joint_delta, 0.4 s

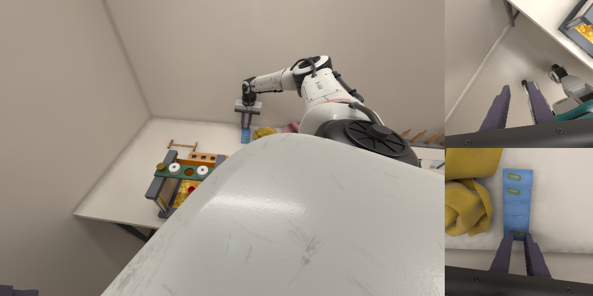R joints 92 77 -125 54 -75 58 -134, 377 -719 22, 4 -13 -99, 95 32 0, 22. L joints 111 36 -89 121 111 -93 -114, 339 109 268, 0 0 -100, -34 -94 0, 35. Torso joints 387. Base. Head -57 46. Camera 114 -67 557, 38 -58 -72, -84 -55 0

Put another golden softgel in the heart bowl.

R579550519577407565549498 L500500500500500500500499 B500500500 E500500
